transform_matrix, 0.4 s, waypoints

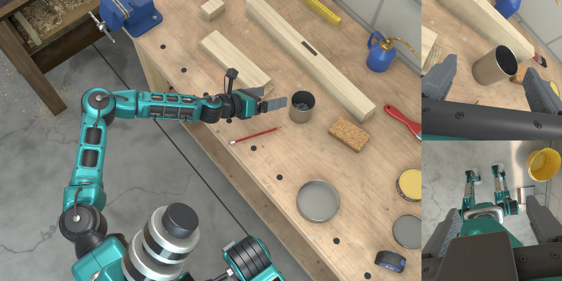R 269 -92 324, 0 0 -100, 0 -100 0, 94. L 663 277 117, 89 -20 -42, 6 -85 52, 94. Camera 172 -197 1364, 20 35 -92, 79 -61 -6
right matrix: 1.000 -0.001 0.001 0.269 -0.001 -1.000 0.002 -0.092 0.001 -0.002 -1.000 0.324; gripper: 0.094
left matrix: 0.457 0.056 0.887 0.663 0.488 -0.850 -0.198 0.277 0.743 0.523 -0.416 0.117; gripper: 0.094

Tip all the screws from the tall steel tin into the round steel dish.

right matrix: 1.000 -0.002 0.000 0.269 -0.002 -1.000 0.003 -0.092 0.000 -0.003 -1.000 0.324
left matrix: 0.429 -0.237 0.872 0.670 0.056 -0.956 -0.287 0.247 0.901 0.172 -0.397 0.123
